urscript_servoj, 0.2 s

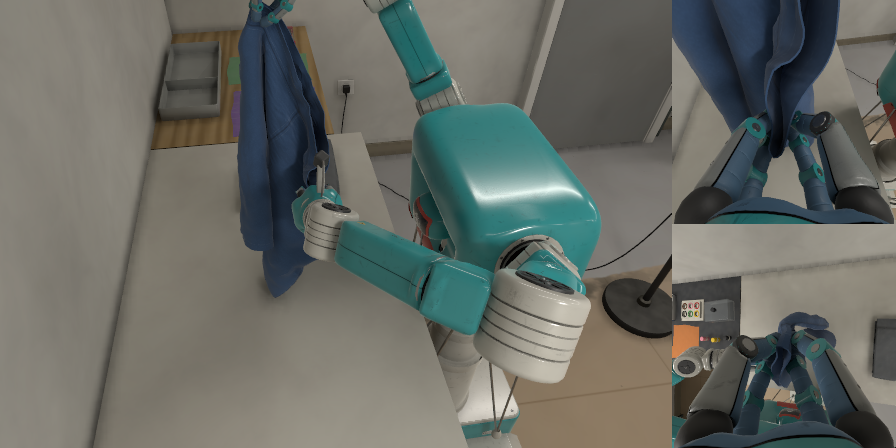R joints 152 42 -86 49 -59 97 7, 443 -77 634, 53 26 -81, -58 -59 -57, 0, tips 0 -9 124, 8 0 125, 0 5 127, -10 0 124. L joints 136 73 -116 120 5 30 -125, 389 57 355, 5 -88 -47, -78 -33 53, 4, tips 0 9 124, 7 0 126, 0 -9 126, -7 0 126. Torso joints 362. Base. Camera 444 737 946, -11 -72 -69, -99 15 0
servoj([2.6448, 0.7323, -1.4944, 0.8638, -1.0213, 1.7014, 0.1285]) # right
rq_move(255) # right
set_thumb([0.000, -0.009, 0.124]) # right
set_index([0.008, 0.000, 0.125]) # right
set_middle([0.000, 0.005, 0.127]) # right
set_ring([-0.010, 0.000, 0.124]) # right
servoj([2.3765, 1.2828, -2.0259, 2.0861, 0.0815, 0.5239, -2.1757]) # left
rq_move(246) # left
set_thumb([0.000, 0.009, 0.124]) # left
set_index([0.007, 0.000, 0.126]) # left
set_middle([0.000, -0.009, 0.126]) # left
set_ring([-0.007, 0.000, 0.126]) # left
set_torso([0.362])
set_base([0.000, 0.000, 0.0000])

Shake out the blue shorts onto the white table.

servoj([2.6490, 0.7541, -1.5074, 0.8924, -1.0160, 1.6916, 0.2572]) # right
set_thumb([0.000, 0.022, 0.100]) # right
set_index([-0.034, 0.000, 0.083]) # right
set_middle([0.000, -0.040, 0.081]) # right
set_ring([0.029, 0.000, 0.087]) # right
servoj([2.5089, 1.3122, -2.1180, 2.0671, -0.0148, 0.5848, -2.0825]) # left
rq_move(255) # left
set_thumb([0.000, -0.023, 0.099]) # left
set_index([-0.037, 0.000, 0.082]) # left
set_middle([0.000, 0.032, 0.083]) # left
set_ring([0.036, 0.000, 0.082]) # left
